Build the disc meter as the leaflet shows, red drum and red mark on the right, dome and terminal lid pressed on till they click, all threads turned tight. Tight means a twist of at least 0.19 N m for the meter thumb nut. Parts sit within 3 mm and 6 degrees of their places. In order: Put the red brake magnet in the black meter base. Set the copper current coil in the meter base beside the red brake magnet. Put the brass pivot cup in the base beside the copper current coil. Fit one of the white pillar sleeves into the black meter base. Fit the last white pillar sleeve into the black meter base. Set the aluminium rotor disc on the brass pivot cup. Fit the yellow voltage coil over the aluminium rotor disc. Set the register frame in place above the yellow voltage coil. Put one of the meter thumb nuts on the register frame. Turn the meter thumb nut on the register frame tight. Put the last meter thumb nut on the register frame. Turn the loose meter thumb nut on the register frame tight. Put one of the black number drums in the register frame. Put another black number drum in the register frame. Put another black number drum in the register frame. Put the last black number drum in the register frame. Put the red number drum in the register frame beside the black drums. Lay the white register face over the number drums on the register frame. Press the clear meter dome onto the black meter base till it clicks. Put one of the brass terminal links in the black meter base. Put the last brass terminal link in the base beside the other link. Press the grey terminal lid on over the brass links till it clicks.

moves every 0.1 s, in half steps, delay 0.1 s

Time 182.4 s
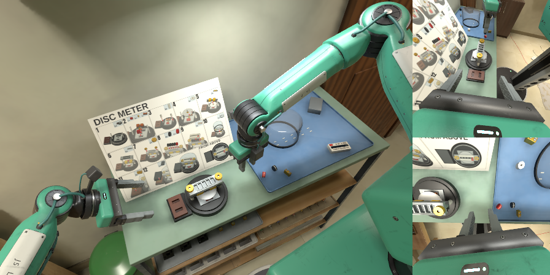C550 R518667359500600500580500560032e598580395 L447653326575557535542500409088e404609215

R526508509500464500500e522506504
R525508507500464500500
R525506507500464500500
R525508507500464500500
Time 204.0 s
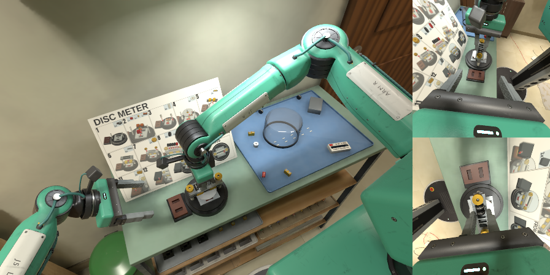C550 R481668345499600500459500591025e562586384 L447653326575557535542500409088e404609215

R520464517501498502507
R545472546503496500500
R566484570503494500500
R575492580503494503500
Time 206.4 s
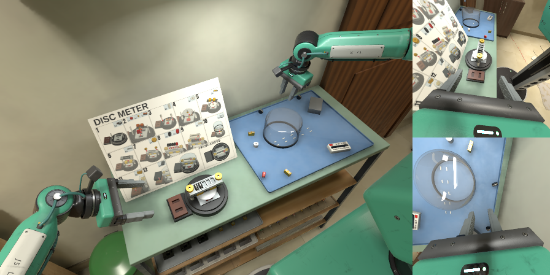C550 R564660435490599511438485577032e653592389 L447653326575557535542500409088e404609215

R573504577504494502500
R571512576503494503500
R562534565503496503500
R546564547503496500500
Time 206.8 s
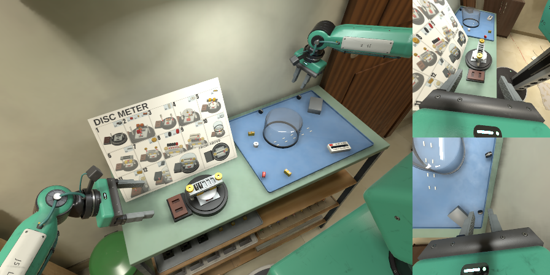C550 R580661453488598513434483573032e659596387 L447653326575557535542500409088e404609215

R528572529e491524508
R513562512e487514509
R504544507e490512506
R500522503
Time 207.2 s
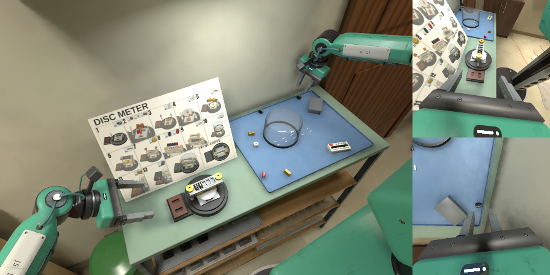C550 R587674459487598514433481572032e658600387 L448653326575557535542501409088e404609215

hold
hold
R500508500496502498500
R500514500
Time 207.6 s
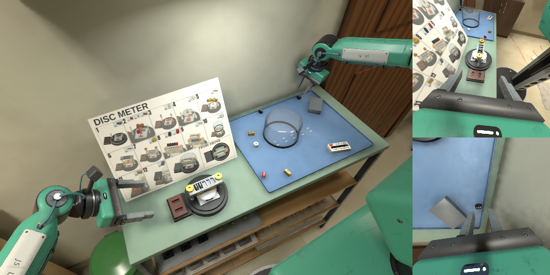C550 R587677460487598516433480572032e659601387 L448653326575557535542500409088e404610215

R500518497494504500500
R500518497
R502520499496502498500
R502522499
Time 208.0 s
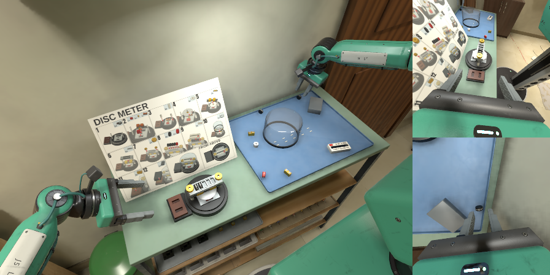C550 R587680460487598516435479573032e659602388 L447653326575557535542500409088e404610215

R502524499
R500522500
R499516498
R499510498
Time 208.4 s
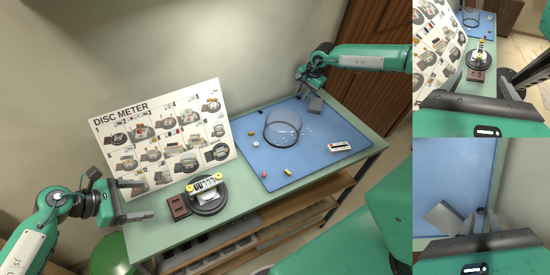C550 R587684460487598515435480574032e658604388 L448653326575557535542500409088e404610215

R500504500497500500495
hold
R502500499496500498495
hold
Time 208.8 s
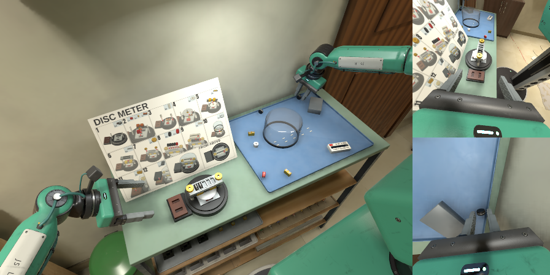C550 R587686460487598515435480574027e658605388 L447653326575557535542500409088e404610215

R500500500497498500495
hold
R500500500499500498495
hold
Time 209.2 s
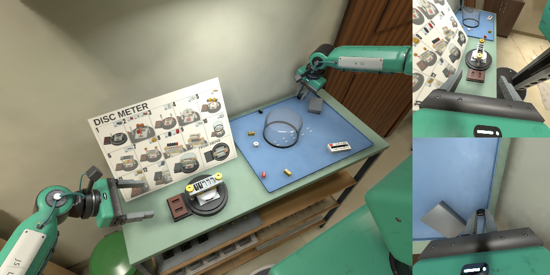C550 R587686460487598515435480573019e658605388 L447653326575557535542500409088e404610215

hold
hold
R499478498
R497454497
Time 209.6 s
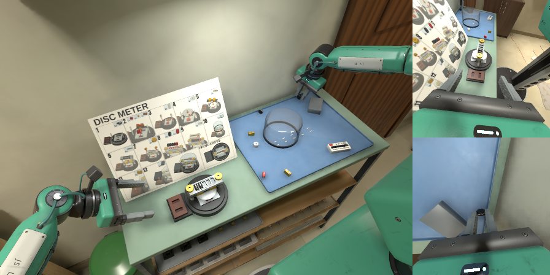C550 R587686460488598515435480573019e658605388 L447653326575557535542500409088e404610215

R491420492
R483400483497500500500e497458497
R469404464496502498500e495456497
R454420444497504497500
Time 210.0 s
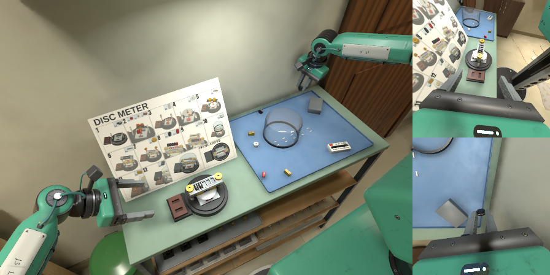C550 R584669457488598514435481574019e659599387 L447653326575557535542500409088e404610215

R441446429497506497500
R432470422497506497500
R428486417496506498500
R427492415496506498500
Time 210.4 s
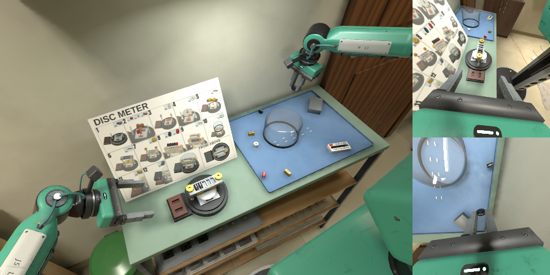C550 R571659442490599512438484577019e657593387 L447653326575557535542500409088e404610215

R427496415497506500500e456480517
R428498414497506500500
R428496414496506498500
R428496417496506498500
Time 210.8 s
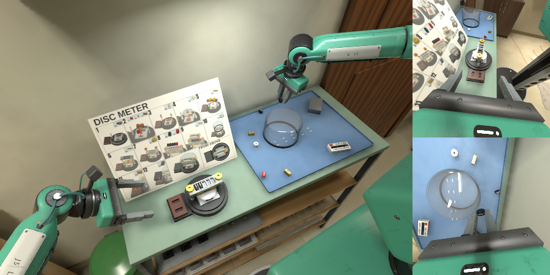C550 R555659424492599511442487580019e649589390 L447653326575557535542500409088e404609215

R428496417496506498500e434482518
R429498416496506498500e427480516
R429496416499506498500e425484515
R427496415497506500500e420482511
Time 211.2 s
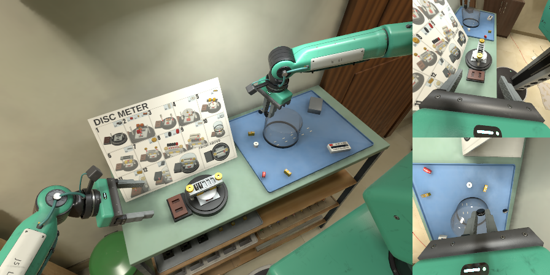C550 R539659406494600508445490583019e635585394 L447653326575557535542500409088e404609215

R427496415496506498500
R428496417496506498500
R429498416497506500500
R429498416497506500500
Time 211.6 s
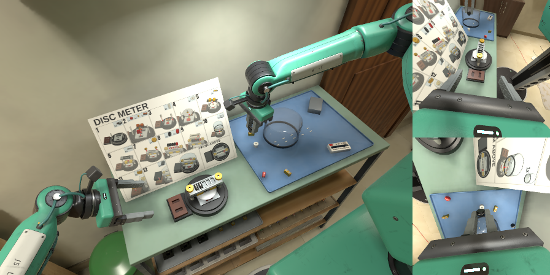C550 R523658388496600506449493586019e617582396 L447653326575557535542500409088e404609215

R428496417496506498500e404490493
R428496417496506498500e402490487
R428496417497506500500e403494483
R429498416497506500500e405498479
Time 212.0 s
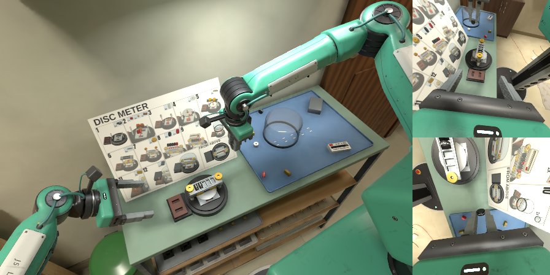C550 R506658370498600504453496588019e597579394 L447653326575557535542500409088e404609215

R431498417496506501500e407500475
R429498419496506501500
R436506426497506500500
R449518438497504500500
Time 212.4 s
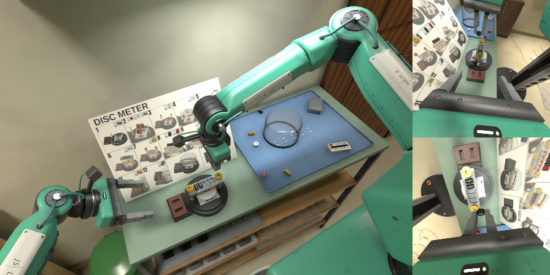C550 R491658353499600501457498590019e577579389 L447653326575557535542500409088e404609215

R471528464
R490536485498502501500
R502524499
R504508499
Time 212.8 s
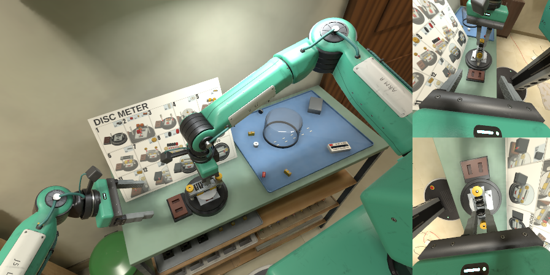C550 R485664346499600500459500591019e566583386 L447653326575557535542500409088e404609215

hold
hold
R503502500
R503506500
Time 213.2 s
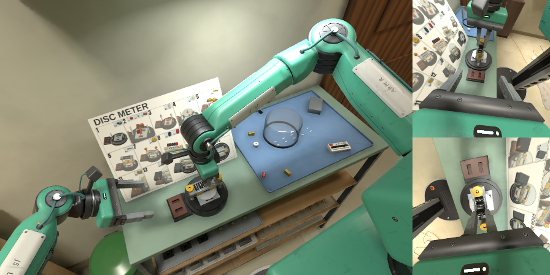C550 R485665346499600500459500591019e566583386 L447653326575557535542500409088e404609215

R503506500
R503504500
R502504499
R502506499
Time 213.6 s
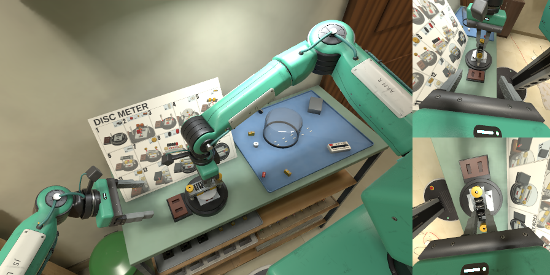C550 R485667346499600500459500591019e566584386 L447653326575557535542500409088e404609215

R503506500
R504504499
hold
hold
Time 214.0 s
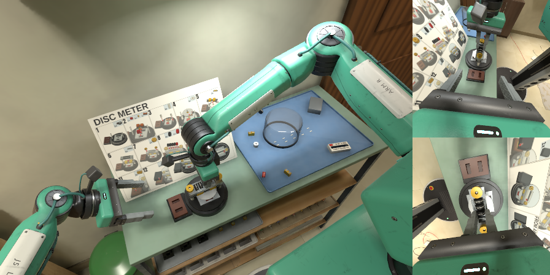C550 R485668346499600500459500591019e565585386 L447653326575557535542500409088e404609215

hold
R502498499500500500510
R502498499500500500506
hold
hold
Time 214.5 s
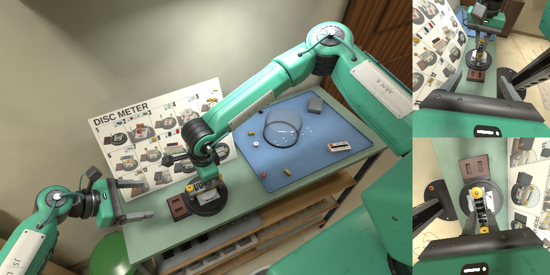C550 R485668346499600500459500591025e565585386 L447653326575557535542500409088e404609215

R503488500
R505468503
R520462520503498503503
R548474549502492506500e562482523
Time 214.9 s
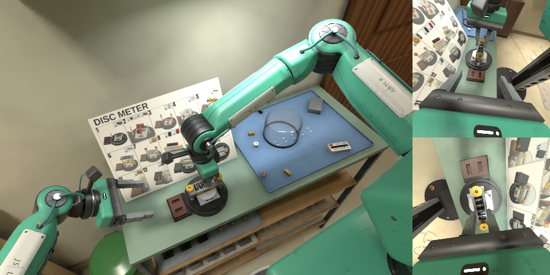C550 R485664346499600500459499591025e566584386 L447653326575557535542500409088e404609215

R567486571502488509500
R574492582504488510500
R574496582504488510500
R575498580502488509500
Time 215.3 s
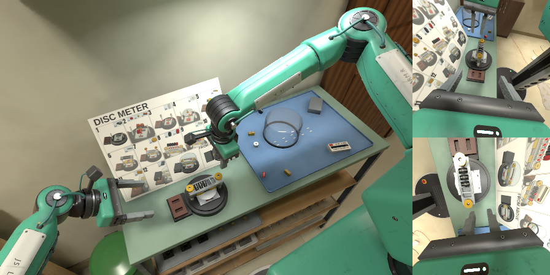C550 R499661362492600502452494587028e584581392 L447653326575557535542500409088e404609215

R574498579502488509500e609512519
R572498580502488509500e610514513
R572496583502488511500e606518506
R571496584501488510500
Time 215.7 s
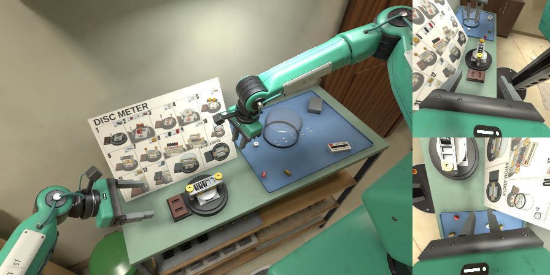C550 R514661380485599503445489582028e608584397 L447653326575557535542500409088e404610215

R563498588501488510500
R556498592502488509500
R549496596502488509500
R543496598502488511500
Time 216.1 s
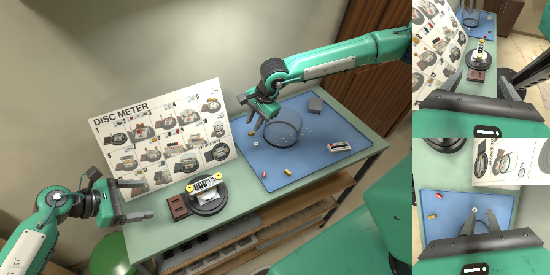C550 R527660399477597502438484577028e630589396 L447653326575557535542500409088e404609215

R540498601501488513500e544526493
R538496602501488510500e530520495
R537500600501488510500e521524497
R536512599501488510500e511530501
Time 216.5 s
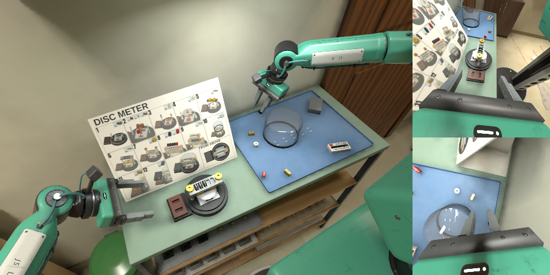C550 R535660421469595500433478571028e640594394 L447653326575557535542500409088e404609215

R531532587501490510500e501534504
R525562566501492507500
R516574539501496504500
R509564516501498502500
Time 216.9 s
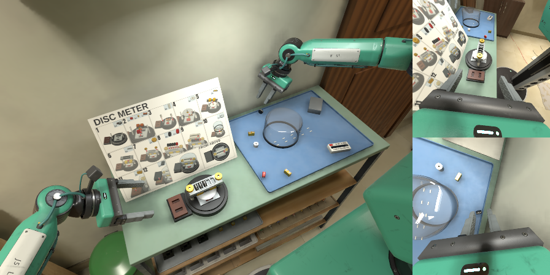C550 R541670438464593497429474566028e642602395 L447653326575557535542500409088e404609215

R504546507
R497526503
hold
hold
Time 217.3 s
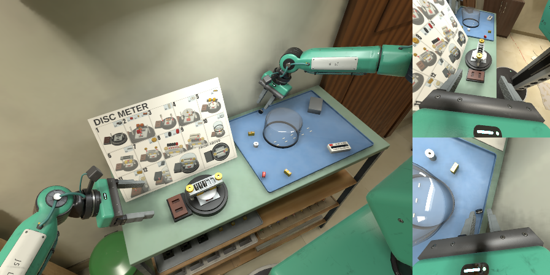C550 R542676439462593501430471565028e643606395 L448653326575557535542500409088e404609215

hold
R502498493
R505492485
R507484478
R510480475
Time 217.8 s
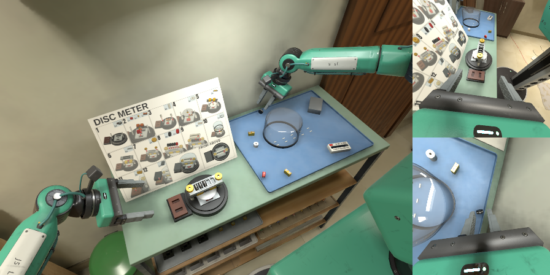C550 R542676439463593499430473566028e643606395 L447653326575557535542500409088e404609215

R508486482
hold
hold
hold
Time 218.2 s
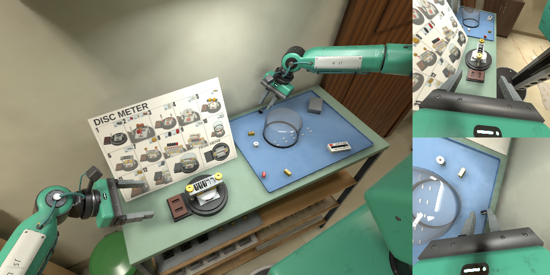C550 R543674435463593498429474566028e645605394 L447653326575557535542500409088e404609215

R502478499
R503456497
R505442496502494499500e499476498
R505440493502488496495e494474500
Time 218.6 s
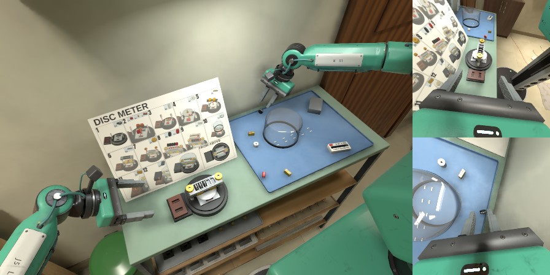C550 R543670435463593498429474566028e646603394 L447653326575557535542500409088e404609215

R505454488502480493500e489478502
R508476485503476492495
R511490485506474492500
R511494485506472492497
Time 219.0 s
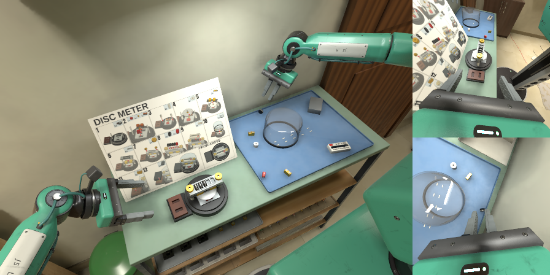C550 R544661433468595495420476555018e645599393 L447653326575557535542500409088e404609215

R511498485506472492500
R509500486506474492500
R508502488506474492500
R508502488506474492500
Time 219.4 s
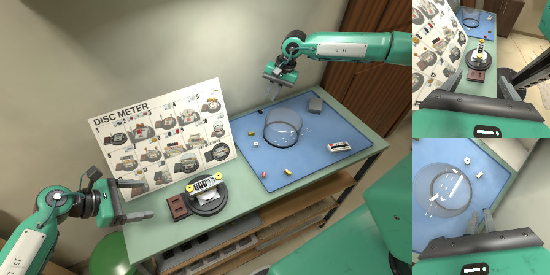C550 R546660431475597494410479537015e644598394 L447653326575557535542500409088e404609215

R508502491508474493500
R506502492508472493500
R505502493509472495500
R503502497509474495500
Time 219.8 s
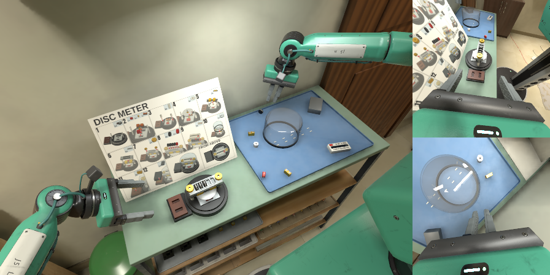C550 R547661429481598495403482517015e643598394 L447653326575557535542500409088e404609215

R503500500509474495500e487492503
R503500500507474496500
R503502503509474498500
R501504504510474496500
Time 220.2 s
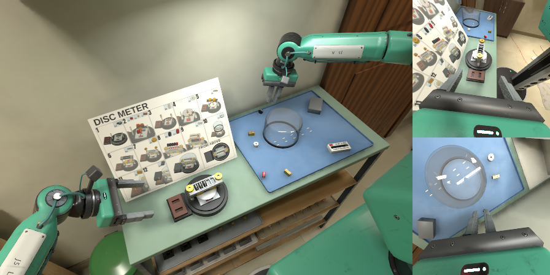C550 R547662429485599498401485496015e642596394 L447653326575557535542500409088e404609215

R498502507510474496500
R498502510510472496500
R496502511509472498500
R495502512510474499500
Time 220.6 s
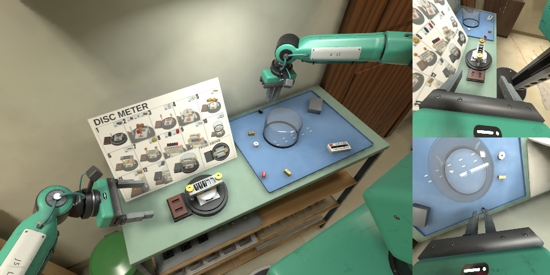C550 R547663430488599503404489476015e640597395 L447653326575557535542500409088e404609215

R493502514510474499500
R495502512510474499500
R495502512511474501500
R495504512511474501500
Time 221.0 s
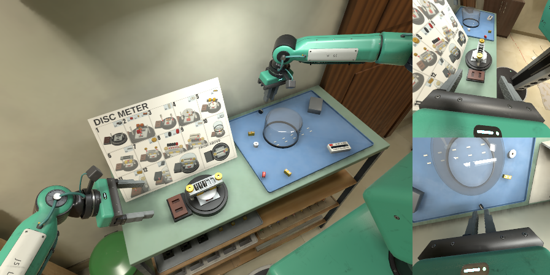C550 R545663433488599508410492456015e639597395 L447653326575557535542500409088e404609215

R495506512510474502500e496500501
R493510514510472502500
R493512514510474502500
R495518512510474502500
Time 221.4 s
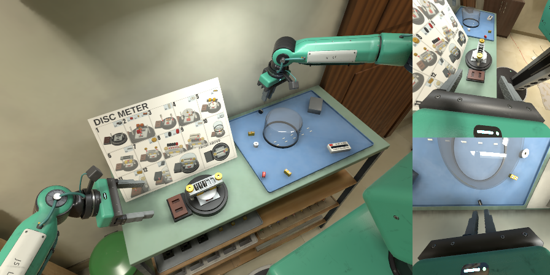C550 R544665437485598513421496439015e638598395 L447653326575557535542500409088e404609215

R494526511510474505500
R494536511510476505500
R497542508507482502500
R500542503
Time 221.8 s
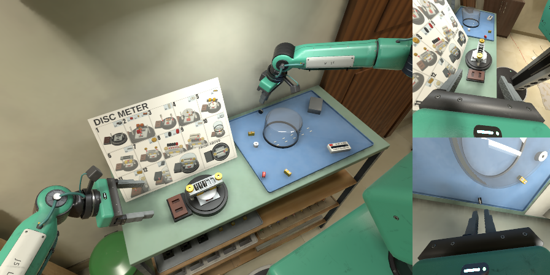C550 R542671439480597516434499425015e639601396 L447653326575557535542500409088e404609215

R502526499501498502500
R502508499
R502498499
hold
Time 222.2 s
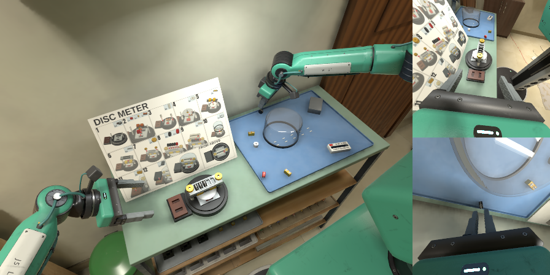C550 R542677440479596517437500422015e638604396 L447653326575557535542500409088e404609215

hold
hold
R502504499
R502510499500502500500
R502514499
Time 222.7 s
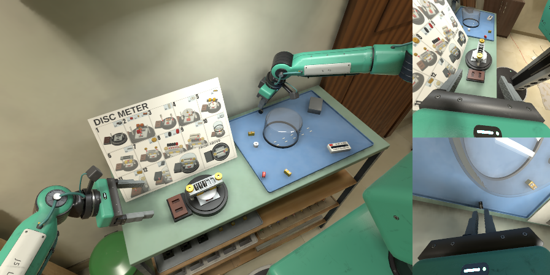C550 R542678440479596517437500422015e638604396 L447653326575557535542500409088e404609215

R503514497500502500500
R503518497
R502520499
R502520499
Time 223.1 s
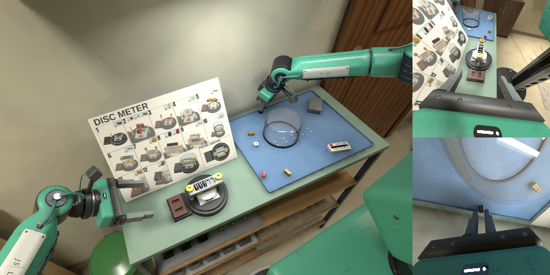C550 R542682440479596517436500423015e638606396 L447653326575557535542500409088e404609215

R502520499
R502514499
R502506499
R502500499
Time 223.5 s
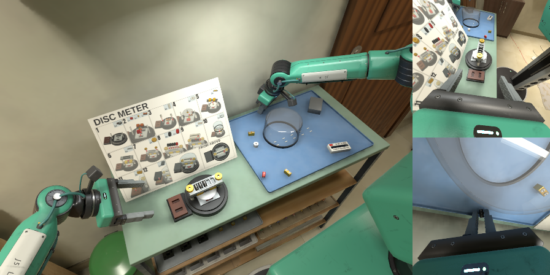C550 R542686440479596517436500423015e637608397 L447653326575557535542500409088e404609215

R502500499500500500495
hold
R502498499500500500497
hold
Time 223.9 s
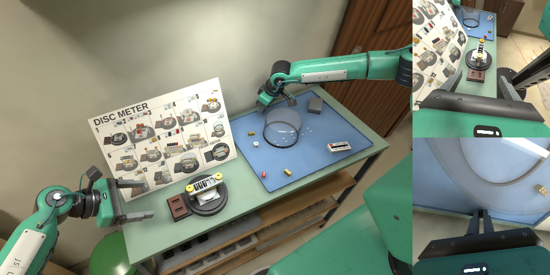C550 R542686440480596517436500423009e637608397 L447653326575557535542500409088e404609215

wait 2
R503478497
R511460498e506478498
R546460495
R584472490
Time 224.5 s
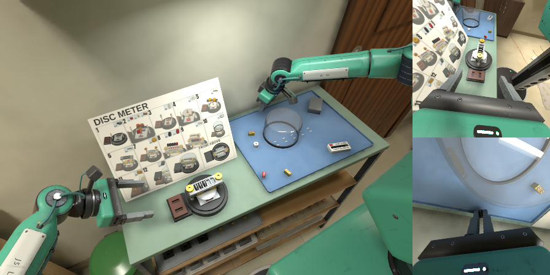C550 R543682440479596517436500423009e638606396 L447653326575557535542500409088e404610215

R607480489
R611486491
R607498489
R596508488
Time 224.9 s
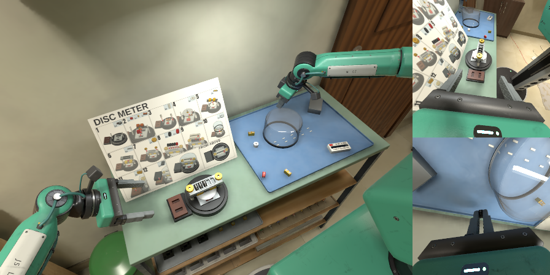C550 R563677438479596517436500423009e657605389 L448653326575557535542500409088e404610215

R562524492
R524536497e509508495
R506532500e495504504
R500516500e491500505
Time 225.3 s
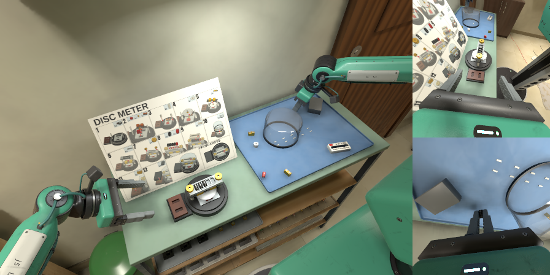C550 R577682437479596517436500423009e667607383 L448653326575557535542500409088e404609215

R502510496
R500506497
hold
R502502499
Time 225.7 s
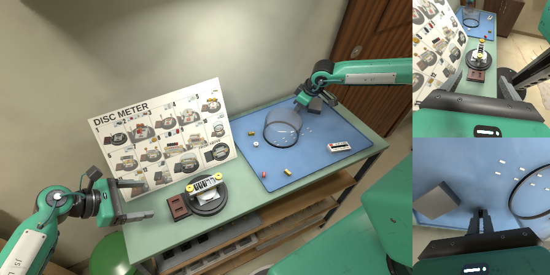C550 R576685437480596517436500423009e666607383 L447653326575557535542500409088e404610215

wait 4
R500498497
hold
hold
hold
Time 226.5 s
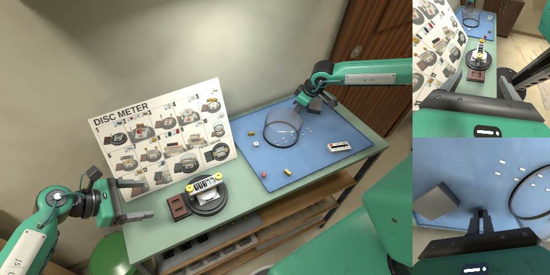C550 R576686437480596517436500423009e666607383 L447653326575557535542500409088e404610215

R499498498500500500512
hold
hold
hold
R502488499
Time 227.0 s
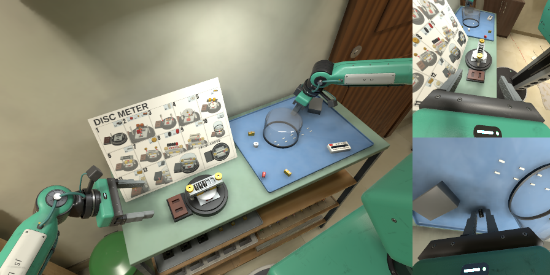C550 R576686437480596517436500423021e666607383 L447653326575557535542500409088e404610215

R502472499500502500500
R502466499500510500511
R503472500499522498500
R503482500496528495500
